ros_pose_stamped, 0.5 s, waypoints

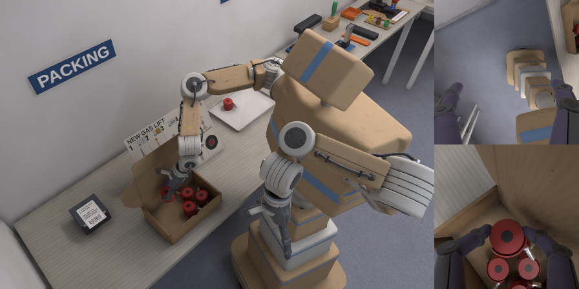R 513 -234 142, 46 -18 -87, -36 -93 0, 41, tips 0 -29 146, 0 29 146. L 334 238 495, 0 0 -100, 0 -100 0, 126, tips 0 75 146, 0 -74 147. Base. Camera 602 569 1276, -25 -62 -74, -91 41 -4
right_pose: {position: {x: 0.5129, y: -0.2340, z: 0.1423}, orientation: {x: 0.950, y: -0.178, z: 0.253, w: 0.047}}
right_gripper: {position: 0.0409}
right_thumb: {thumb_x: 0.0000, thumb_y: -0.0285, thumb_z: 0.1456}
right_index: {index_x: 0.0000, index_y: 0.0290, index_z: 0.1461}
left_pose: {position: {x: 0.3338, y: 0.2385, z: 0.4945}, orientation: {x: -1.000, y: 0.000, z: 0.000, w: 0.000}}
left_gripper: {position: 0.1261}
left_thumb: {thumb_x: 0.0000, thumb_y: 0.0746, thumb_z: 0.1460}
left_index: {index_x: 0.0000, index_y: -0.0740, index_z: 0.1466}
base: {forward: 0.0000, left: 0.0000, turn_left: 0.000}

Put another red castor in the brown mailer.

right_pose: {position: {x: 0.5117, y: -0.2351, z: 0.0651}, orientation: {x: 0.950, y: -0.178, z: 0.254, w: 0.047}}
right_gripper: {position: 0.0260}
right_thumb: {thumb_x: 0.0000, thumb_y: -0.0066, thumb_z: 0.1386}
right_index: {index_x: 0.0000, index_y: -0.0038, index_z: 0.1343}
left_pose: {position: {x: 0.3339, y: 0.2384, z: 0.4945}, orientation: {x: -1.000, y: 0.000, z: 0.000, w: 0.001}}
base: {forward: -0.0001, left: 0.0000, turn_left: 0.000}
